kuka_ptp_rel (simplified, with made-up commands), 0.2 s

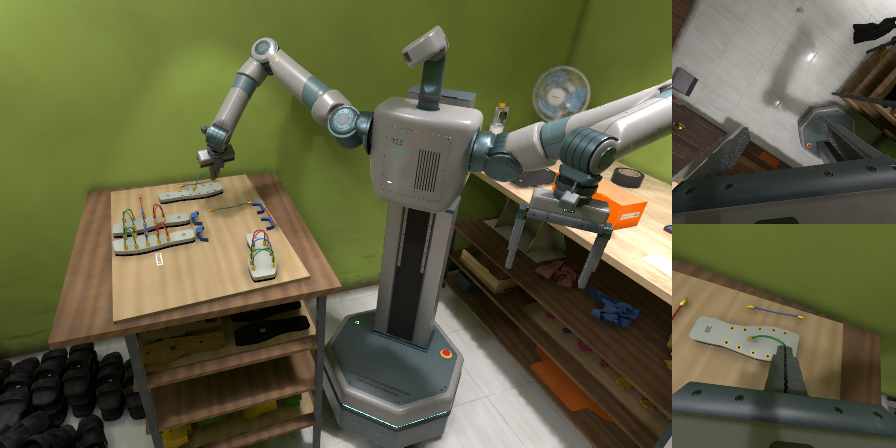R joints 42 123 -88 118 64 -69 133, 71 -799 105, -37 -46 -81, -83 55 7, 2. L joints -21 128 28 117 122 -76 39, 472 380 319, 0 0 -100, 0 -100 0, 128. Torso joints 684. Base. Camera 1315 276 833, -79 -34 -51, -42 91 4

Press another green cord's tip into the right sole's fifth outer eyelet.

R: PTP_REL {A1 2.24, A2 -1.18, A3 -3.16, A4 0.55, A5 -3.74, A6 -0.07, A7 3.33}
R: GRIP(0.0)
L: PTP_REL {A1 -0.08, A2 0.03, A3 0.01, A4 -0.03, A5 -0.01, A6 0.04, A7 0.00}
